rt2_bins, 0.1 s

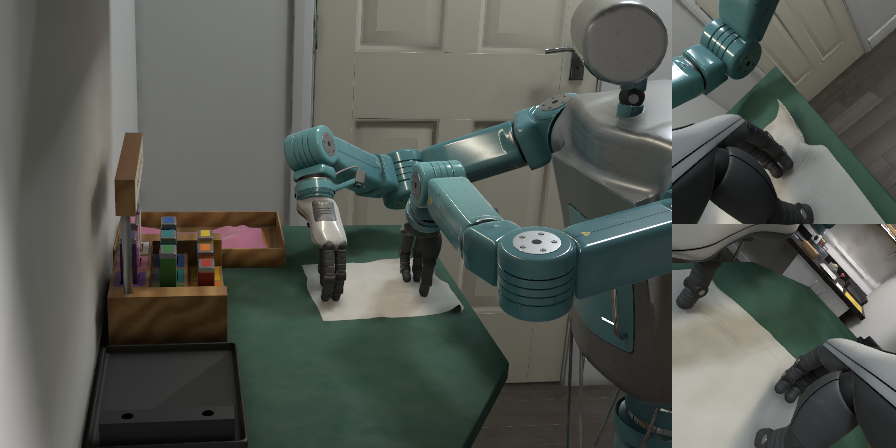R 583 -91 815, 0 1 -100, 3 100 1, 41, tips 15 18 124, 21 74 126, 4 74 125. L 434 -89 815, 0 0 -100, 3 100 0, 41, tips 15 -19 125, 21 -75 125, 4 -75 125. Base. Camera 945 1324 1416, -24 -92 -32, -97 24 4

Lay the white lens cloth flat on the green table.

0 128 128 128 128 128 128 194 128 128 128 128 128 128 128 128 128 128 128 128 128 128 128 173 128 128 128 128 128 128 128 129 127 128 128 128
